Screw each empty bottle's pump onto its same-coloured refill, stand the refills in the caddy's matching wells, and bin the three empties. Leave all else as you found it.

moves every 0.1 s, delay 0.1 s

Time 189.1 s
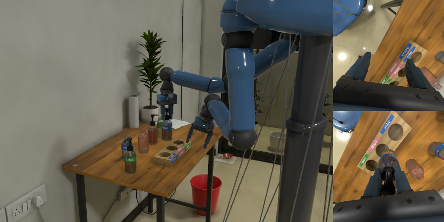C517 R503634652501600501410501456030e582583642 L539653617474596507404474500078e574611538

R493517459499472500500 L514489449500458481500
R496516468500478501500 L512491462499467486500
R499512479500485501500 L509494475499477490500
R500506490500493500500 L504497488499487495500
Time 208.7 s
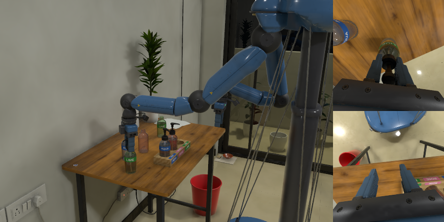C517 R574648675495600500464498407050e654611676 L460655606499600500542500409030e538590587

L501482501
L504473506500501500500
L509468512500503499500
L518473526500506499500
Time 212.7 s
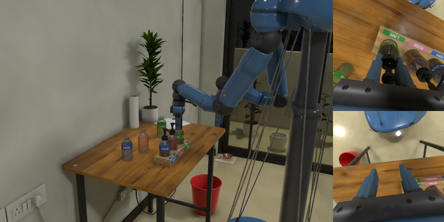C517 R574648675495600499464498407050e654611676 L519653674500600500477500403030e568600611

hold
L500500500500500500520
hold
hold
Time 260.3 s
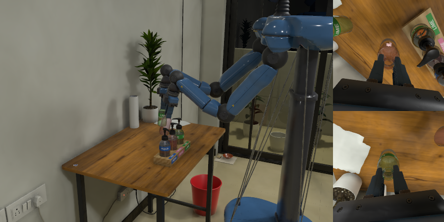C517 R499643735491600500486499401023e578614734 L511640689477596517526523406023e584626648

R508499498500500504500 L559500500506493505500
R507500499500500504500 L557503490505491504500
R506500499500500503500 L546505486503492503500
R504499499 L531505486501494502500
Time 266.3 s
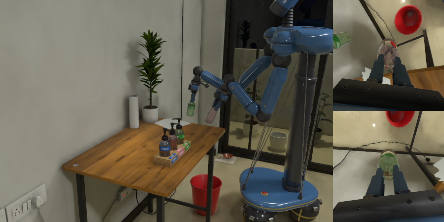C517 R551667849485599500483498401023e633641846 L586665798467592521535533412023e657659748

R501518499e500520500 L501518500e499520501
R500519500e500520500 L501520500e500520500
R500519500e500520500 L500520500e500520500
R500520500e500520500 L500520500e500520500
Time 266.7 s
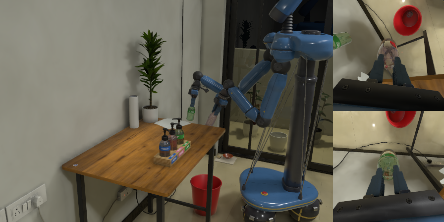C517 R551675849485599500483498401023e633649846 L586674798467592521535533412023e657668748

R500520500e500520500 L500519500e500520500
R500518500e500520500 L500518500e499520500
R500519500e500520500 L500519500e500520500
R500520500e500520500 L500520500e501520500
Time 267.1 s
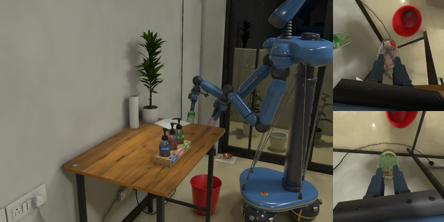C517 R551684849485599500483498401023e633658846 L586682798467592521535533412023e657677748

R500519500e500520500 L501519500e500520500
R500520500e500520500 L501520500e500520500
R501520500e500520500 L500520500e500520500
R501520500e500520500 L500520500e500520500
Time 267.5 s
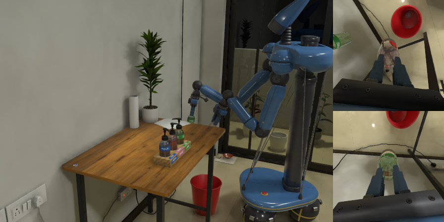C517 R551692849485599500483498401023e633665846 L586690798467592521535533412023e657683748

R500519500e500520500 L500519500e500520500
R500519500e500520500 L500519500e500520500
R500518500e500520500 L500519500e500520500
R500518500e499520500 L500518500e499520501
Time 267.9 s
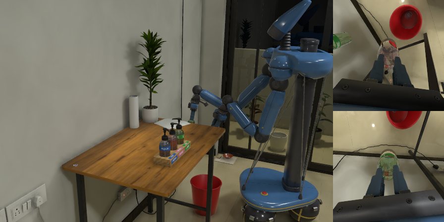C517 R551702849485599500483498401023e633676846 L586700798467592521535533412023e657694748

R500515500e498519500 L500515500e497520502
R500511500e498515500 L500511500e497516502
R500506500e499509500 L500506500e499509501
hold
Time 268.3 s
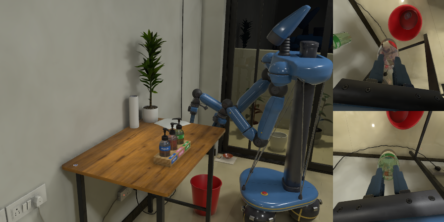C517 R551707849485599500483498401023e633682846 L586705798467592521535533412023e656700749

hold
hold
hold
R500501500 L500501500
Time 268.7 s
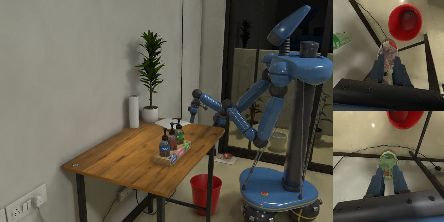C517 R551707849485599500483498401023e632682846 L586705798467592521535533412023e656701749

R501503500e500503500 L501503500e500503500
R501507500e500508500 L501507500e500508500
R500512500e500513500 L500512500e500513500
R500516500e500517500 L500516500e500517500
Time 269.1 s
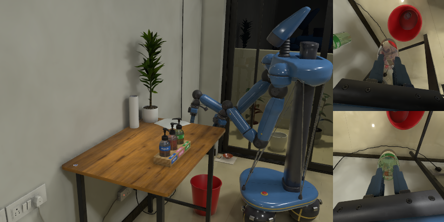C517 R552709849485599500483498401023e633684846 L586708798467592521535533412023e656703749

R500520500e500520500 L500520500e500520500
R500524500e501522500 L500524500e502521499
R500526500e502522500 L500526500e503521498
R500523499e501521500 L500522500e502520499
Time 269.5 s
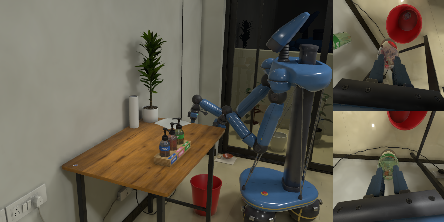C517 R551721849485599500483498401023e633695846 L586719798467592521535533412023e657713748

R500520499e500520500 L500520500e500520500
R500519500e500520500 L500519500e500520500
R500519500e500520500 L500520500e500520500
R500519500e500520500 L500519500e500520500
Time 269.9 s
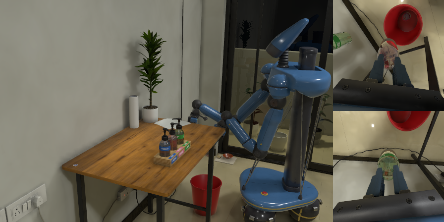C517 R551729849485599500483498401023e633702846 L586727798467592521535533412023e657720748

R500520500e500520500 L501520499e500520500
R500519500e500520500 L501519499e500520500
R500520500e500520500 L500520500e500520500
R500519500e500520500 L500520500e500520500
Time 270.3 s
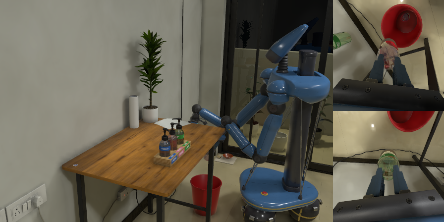C517 R551739849485599500483498401023e633713846 L586737798467592521535533412023e657731748

R500520500e500521500 L500521500e500521500
R500521500e500521500 L500521500e500521500
R500520500e500520500 L500519500e500520500
R501520500e500520500 L500519500e500520500
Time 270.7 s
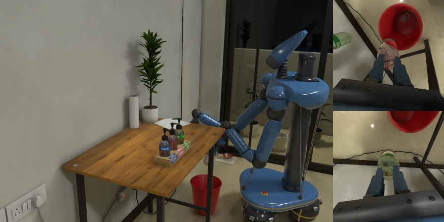C517 R551748849485599500483498401023e633722846 L586746798467592521535533412023e657740748

R501520500e500520500 L500520500e500520500
R500518500e500520500 L500519500e499520500
R500519500e499520500 L500519500e500520500
R500520500e500520500 L500520500e500520500
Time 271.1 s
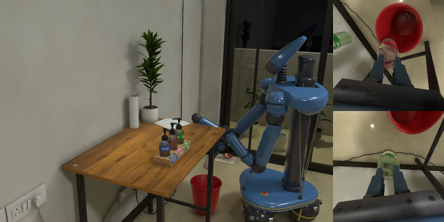C517 R551757849485599500483498401023e633731846 L586755798467592521535533412023e657749748

R500520500e500520500 L501520500e500520500
R500519500e500520500 L501520500e500520500
R500519500e500520500 L500519500e500520500
R500519500e500520500 L500518500e499520500
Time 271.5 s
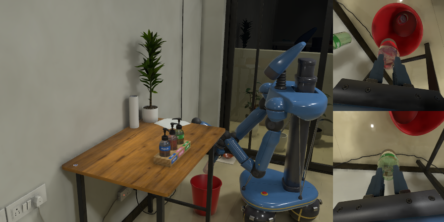C517 R551766849485599500483498401023e633740846 L586764798467592521535533412023e657758748

R500516500e499519500 L500516500e498520502
R500511500e498517500 L500512500e497517502
R500506500e499510500 L500507500e498510502
hold
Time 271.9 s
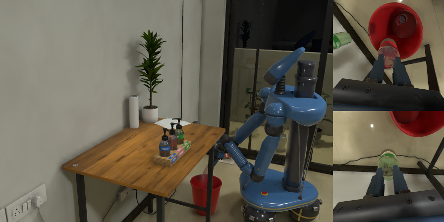C517 R551771849485599500483498401023e632746846 L586769798467592521535533412023e656765749

L500500500
hold
hold
L492505499497506500500
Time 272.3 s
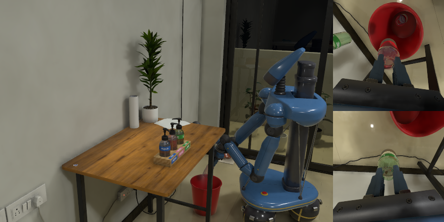C517 R551771849485599500483498401023e632746846 L586769798467592521535533412023e656765749

L484512498493513499500
R500501500 L481523497491515496500
L484533497490514493500
L492541497490509490500
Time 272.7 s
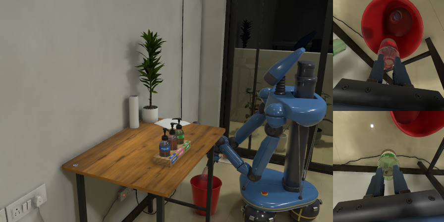C517 R551771849485599500483498401023e633746846 L580777797475595516519521404023e652764751

L500545498491504488500
L504547498491501487500
L504546498492500488500
L502546498495499492500
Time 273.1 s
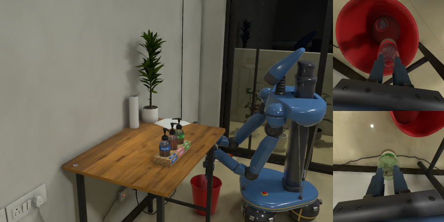C517 R551771849485599500483498401023e633746846 L580800796496600502516503401023e647762754

L501546499498500496500
L501545500
L501544500
L500543500
